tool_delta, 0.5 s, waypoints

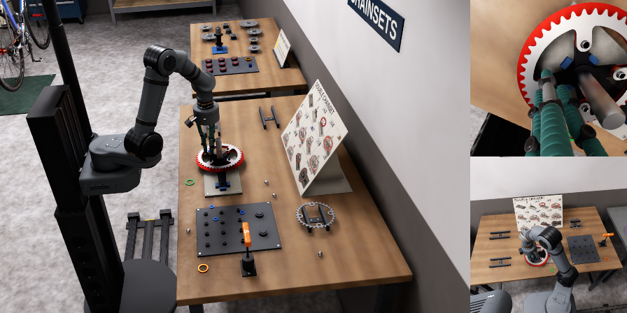R -155 1017 1542, 0 100 0, 100 0 -9, 22. Base. Camera 1070, -3 57 82, 100 5 0

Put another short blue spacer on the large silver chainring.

R499499446 B500500500
